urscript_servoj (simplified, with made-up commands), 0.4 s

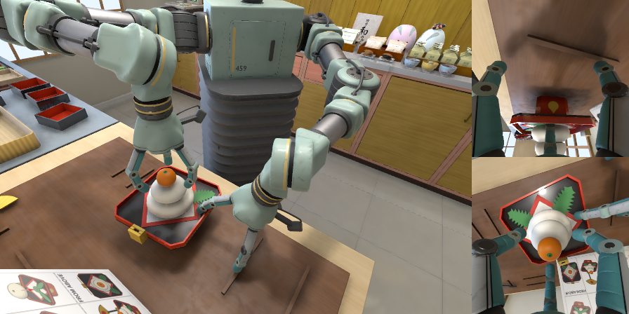R joints 111 54 -109 113 -111 100 -152, 449 -283 166, 0 0 -100, 100 -4 0, 82, tips 0 -51 147, 41 24 147, -42 24 147. L joints 83 -8 -93 48 -100 90 24, 530 -154 60, -20 -32 -93, 98 -7 -19, 142, tips 0 82 147, 71 -41 147, -71 -41 146. Torso joints 332. Base. Camera 825 -236 515, -75 20 -63, 22 97 5
right: servoj([1.9295, 0.9425, -1.8985, 1.9758, -1.9411, 1.7526, -2.6561])
right: rq_move(108)
right: set_thumb([0.000, -0.051, 0.147])
right: set_index([0.041, 0.024, 0.147])
right: set_middle([-0.042, 0.024, 0.147])
left: servoj([1.4512, -0.1360, -1.6189, 0.8446, -1.7419, 1.5650, 0.4226])
left: rq_move(0)
left: set_thumb([0.000, 0.082, 0.147])
left: set_index([0.071, -0.041, 0.147])
left: set_middle([-0.071, -0.041, 0.146])
set_torso([0.332])
set_base([0.000, 0.000, 0.0000])

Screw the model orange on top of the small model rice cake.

right: servoj([1.9462, 0.9380, -1.9214, 1.9769, -1.9327, 1.7351, -2.8971])
right: rq_move(133)
right: set_thumb([0.000, -0.043, 0.147])
right: set_index([0.035, 0.020, 0.147])
right: set_middle([-0.035, 0.020, 0.147])
left: servoj([1.4518, -0.1387, -1.6223, 0.8433, -1.7454, 1.5649, 0.4247])
left: set_middle([-0.067, -0.039, 0.149])
set_base([0.000, 0.000, -0.0003])
